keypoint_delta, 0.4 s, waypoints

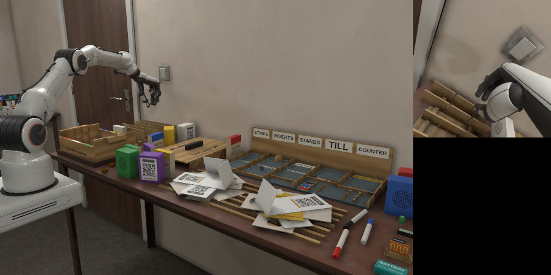R -323 257 1810, 11 99 12, 64 -16 75, 16, tips 21 48 177, 33 85 178, 9 85 178, -14 57 93, -30 55 85. Base. Camera 470, 0 25 97, 100 2 0

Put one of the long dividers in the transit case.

R498623510505499506499499499t500500500i500500500m500500500r500500499l501500500 B500500500
